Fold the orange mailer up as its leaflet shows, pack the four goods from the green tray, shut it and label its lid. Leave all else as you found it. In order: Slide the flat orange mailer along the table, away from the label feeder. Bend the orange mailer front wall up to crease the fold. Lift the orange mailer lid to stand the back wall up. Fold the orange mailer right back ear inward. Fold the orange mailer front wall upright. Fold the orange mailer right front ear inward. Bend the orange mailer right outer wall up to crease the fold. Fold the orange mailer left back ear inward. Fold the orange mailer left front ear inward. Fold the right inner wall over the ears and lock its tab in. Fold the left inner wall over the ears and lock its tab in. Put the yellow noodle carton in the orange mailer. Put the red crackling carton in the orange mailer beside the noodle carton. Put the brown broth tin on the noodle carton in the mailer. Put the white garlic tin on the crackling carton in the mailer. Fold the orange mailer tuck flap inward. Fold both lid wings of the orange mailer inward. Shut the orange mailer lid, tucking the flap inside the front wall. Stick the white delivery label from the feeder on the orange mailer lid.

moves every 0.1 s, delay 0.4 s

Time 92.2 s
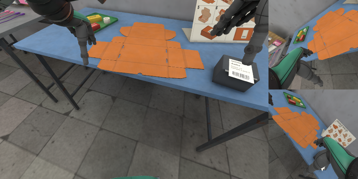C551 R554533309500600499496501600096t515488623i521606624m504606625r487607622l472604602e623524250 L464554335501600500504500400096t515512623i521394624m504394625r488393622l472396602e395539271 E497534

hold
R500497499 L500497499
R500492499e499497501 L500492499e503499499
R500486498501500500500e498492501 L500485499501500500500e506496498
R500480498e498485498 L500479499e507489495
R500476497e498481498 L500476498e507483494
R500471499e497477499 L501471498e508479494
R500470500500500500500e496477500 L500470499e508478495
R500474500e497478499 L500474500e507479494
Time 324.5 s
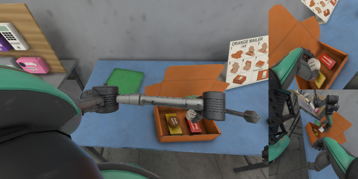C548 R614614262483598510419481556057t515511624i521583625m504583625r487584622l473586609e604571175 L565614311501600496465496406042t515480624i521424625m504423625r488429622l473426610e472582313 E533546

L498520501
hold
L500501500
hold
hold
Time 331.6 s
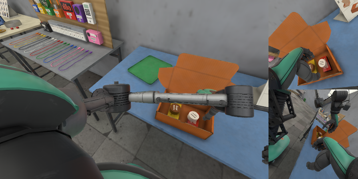C548 R614614263483598510419480556057t515511624i521583625m504583625r487584622l473586609e606571176 L571604312500600500468500405060t515490624i521416625m504416625r488415622l473413610e483578310 E533546

hold
hold
hold
hold
hold
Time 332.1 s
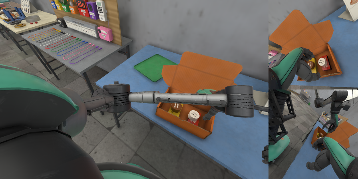C548 R614614263483598510419480556057t515511624i521583625m504583625r487584622l473586609e604571176 L571604312500600500468500405060t515490624i521416625m504416625r488415622l473413610e483578312 E533546

hold
E492499
E468497
E436494
E405491
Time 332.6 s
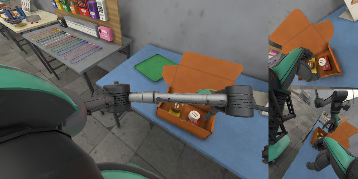C548 R614614262483598510419480556057t515511624i521583625m504583625r487584622l473586609e604571175 L571604312500600500468500405060t515490624i521416625m504416625r488415622l473413610e483578311 E533546

E391490
E397491
E424493
hold
hold
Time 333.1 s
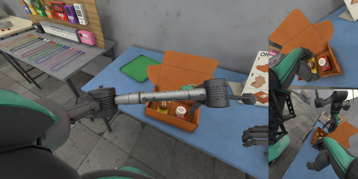C547 R605614283481598506410480539057t515511624i521583625m504583625r487584622l473586609e613571196 L554604324500600500487500401060t515490624i521416625m504416625r488415622l473413610e468578306 E522545

hold
hold
hold
hold
R497498501500501500500i500499500r500499500l500499500 L496498501t500499500i500502500m500501500r500501500l499501499
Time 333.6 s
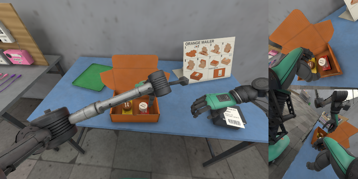C545 R578615318480598499402480503057t515511624i521583625m504583625r487584622l473586609e617572240 L515605337500600500524500403060t515490624i521416625m504416625r488415622l473413610e442579289 E500543

R485489509503507501500 L479490505499500497500l499500499
R470478517506514501500t500501500r500498500l500499500 L459481511499501494500t500497500i500503500m500503500r500502500l500500499
R458470524509520502500m500499500r500499500 L442474515499502491500t500495500m500501500r500502500l500502500
R452466526511524504500t500502500i501498500m500498500r500499500l500499500 L434472516499503489500t500491500i500504500m500502500r500504500l500505500e440495485
R451464527512525506500t500505500m500499500r500499500 L432470517499504487500t499500500i500501500m500500501e439492479
R451464527513526507500t500502500i500498500m500498500l500499500 L434470519500505485500t500497500i500503500m500502500r500504500l500504500e443491475
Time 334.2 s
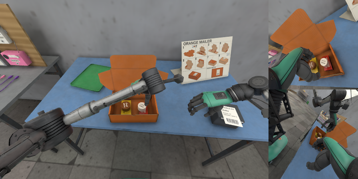C545 R572611322480598504403480511057t515511624i520582625m504583625r487583622l473585609e617572240 L507601339504600499524498403057t515489624i521417625m504417625r488416622l472413609e434579287 E500543

R452463527514527509500t500504500i500498500r500499500 L436471523500506483500t500501500m500502500e449491472
R452463525514527510500t500500501m500498500r500498500l500498500e483521509 L437476528500507480500t500499500i500501500m500501499r500504500l500504500
R451461524515527512500e468535514 L439481537500508477500t500494500i500503500m500502500
R451462524515527513500m499500500e449548518 L444488544501509475500t500496500i500504500m500505500r500503499l500503500
R453464525515528514500m500499500 L457499545502509476500t500497500i500504500
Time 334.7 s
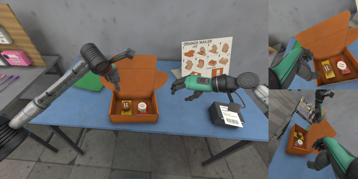C545 R548594337480593532418466546051t515514624i521580625m504581625r487582622l473583609e615576240 L475587349527596497515493401049t515484624i521421625m504419625r488421622l473419609e406576277 E500543

R456465526515529515500t500500499m500499500r500499500l500499500 L472506540502508480500m500505500r500501500
R458467526514529516500t500505499i500497500 L487507525501505488500t500497500m500499500
R460471526513528516500t500501499i500498500m500498500r500498500e411525514 Lt500501500m500501500
R463475524511525515500t500504500i500498500r500499500e430510516 Lt500497500i500502500m500501500
R469481520510521512500t500499500i500501500m500499500e449500516 Lt500501500i500501500
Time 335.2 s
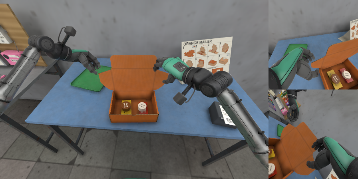C545 R528577350483579559450441564050t515514625i521579625m504580625r487580622l473582609e597593247 L453581367559581493499492400041t515480624i521425625m504424625r488425621l473423609e398574272 E500543

R481489513506513507500i500501500e470498510 L502501499t500501500
R492496506503506503500e488499504 Li500499500
Re498500501
hold
hold
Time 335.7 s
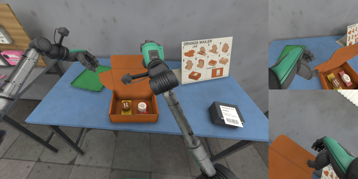C545 R510564362495562578495422562045t515517624i521578625m504578625r487578622l473581609e559604256 L451582371564576492495493400038t515479624i521427625m504426625r488425622l473423609e401574274 E500543

hold
R499504512e510495511
R499510522e519491520
R500517524501500500500e523491518
R501521516502500500500e520494508
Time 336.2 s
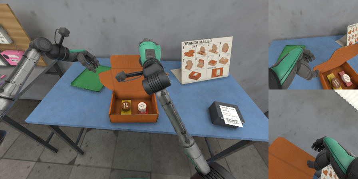C545 R509563363496561579497421561047t515516624i521578625m504578625r487578622l473581609e556603257 L451582371564576491495493400040t515480624i521426625m504426625r488425622l473423609e401574274 E500543

R500524508503499500500e517498500
R500523503503499500500e511501494
R500516500e505503494
R500506500e501501497
hold
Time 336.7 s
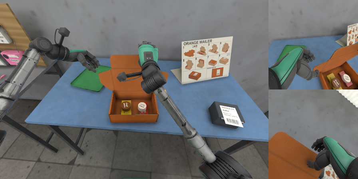C545 R509571371496560580497420560047t515516624i521578625m504578625r487578622l473581609e563600262 L451582371564576491495493400040t515480624i521426625m504426625r488425622l473423609e401574273 E500543

hold
hold
R500501499
R500503500
R500505500
R501505500
